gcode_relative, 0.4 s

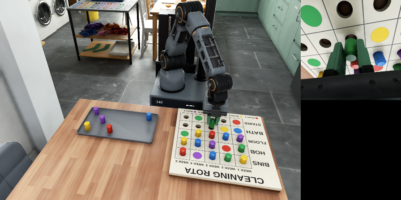R 418 225 999, 0 0 -100, -3 100 0, 23. Base. Camera 1215 131 1665, -79 -18 -59, -21 98 -1

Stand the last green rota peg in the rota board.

G91 G1 X-0.2 Y-0.1 Z-18.7 A0.0 B0.0 C0.0 S0.0
